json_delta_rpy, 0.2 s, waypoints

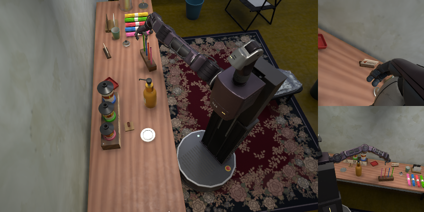R 84 -769 1063, 1 0 -100, 62 -78 0, 46, tips 13 10 105, 20 69 105, 6 69 105, -9 34 56, -18 33 50. Base. Camera 709 291 2160, -31 -42 -85, -80 59 -1

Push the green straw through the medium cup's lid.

{"arm": {"position": {"x": 0.6, "y": 1.4, "z": 1.6}, "rotation": {"roll": -0.1, "pitch": 0.1, "yaw": 0.0}, "thumb": {"thumb_x": 0.1, "thumb_y": 0.1, "thumb_z": 0.0}, "index": {"index_x": 0.0, "index_y": -0.1, "index_z": 0.0}, "middle": {"middle_x": -0.1, "middle_y": -0.5, "middle_z": -0.5}, "little": {"little_x": 0.2, "little_y": 0.0, "little_z": 0.1}}, "base": {"forward": -33.5, "left": -38.0, "turn_left": 0.0}}
